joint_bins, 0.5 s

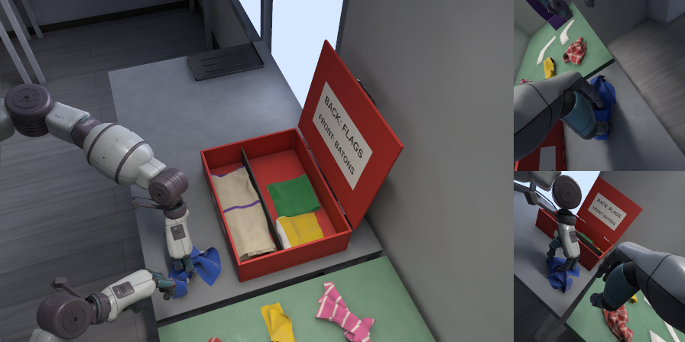R joints 78 57 -47 123 41 -66 42, 736 -197 189, 25 7 -97, 93 26 26, 40, tips 21 28 153, 30 88 155, 6 88 154. L joints 116 22 -102 71 111 -57 -47, 823 -19 45, -1 18 -98, -3 98 18, 36, tips 21 -30 153, 30 -86 155, 6 -86 154. Torso joints 406. Base. Camera 838 -705 1254, 20 59 -78, 95 -32 0

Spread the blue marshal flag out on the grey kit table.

128 128 128 128 128 128 128 86 128 128 128 128 128 128 128 128 128 122 140 135 142 124 146 120 77 128 128 128 128 128 128 128 128 128 128 128 128 128
